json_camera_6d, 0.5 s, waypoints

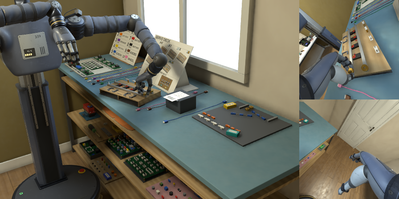R -321 -165 1370, 5 92 40, 53 31 -79, 96, tips 15 -12 123, 21 106 124, 4 106 125, -13 107 122, -28 104 102. L -26 -38 1809, 5 92 39, 91 12 -40, 12, tips 16 -32 124, 24 -60 125, 5 -60 125, -10 -41 57, -21 -40 52. Base. Camera 1544, -5 -92 -40
{"right": {"position": [-0.321, -0.165, 1.370], "rotation": [0.848, -0.247, 0.469, 0.527, 0.314, -0.789], "gripper": 0.096, "thumb": [0.015, -0.012, 0.123], "index": [0.021, 0.106, 0.124], "middle": [0.004, 0.106, 0.125], "ring": [-0.013, 0.107, 0.122], "little": [-0.028, 0.104, 0.102]}, "left": {"position": [-0.026, -0.038, 1.809], "rotation": [0.413, -0.376, 0.830, 0.909, 0.121, -0.398], "gripper": 0.012, "thumb": [0.016, -0.032, 0.124], "index": [0.024, -0.060, 0.125], "middle": [0.005, -0.060, 0.125], "ring": [-0.010, -0.041, 0.057], "little": [-0.021, -0.040, 0.052]}, "base": [0.000, 0.000, 0.000]}

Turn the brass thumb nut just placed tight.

{"right": {"position": [-0.322, -0.165, 1.370], "rotation": [0.848, -0.247, 0.468, 0.527, 0.314, -0.790], "gripper": 0.096, "thumb": [0.015, -0.012, 0.123], "index": [0.021, 0.106, 0.124], "middle": [0.004, 0.106, 0.125], "ring": [-0.013, 0.107, 0.122], "little": [-0.028, 0.104, 0.102]}, "left": {"position": [-0.026, -0.038, 1.810], "rotation": [0.990, -0.100, 0.099, 0.130, 0.388, -0.912], "gripper": 0.000, "thumb": [0.016, -0.049, 0.119], "index": [0.023, -0.054, 0.123], "middle": [0.005, -0.053, 0.122], "ring": [-0.011, -0.042, 0.056], "little": [-0.021, -0.041, 0.051]}, "base": [0.000, 0.000, 0.000]}
